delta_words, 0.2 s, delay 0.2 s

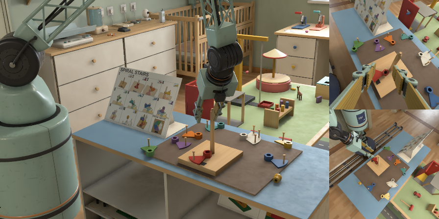R 136 598 1432, -12 83 55, 98 0 22, 52. Camera 839, -2 37 93, 100 4 0

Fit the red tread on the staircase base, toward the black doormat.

R left 3 down 34 near 4 tipnear 1 cw 14
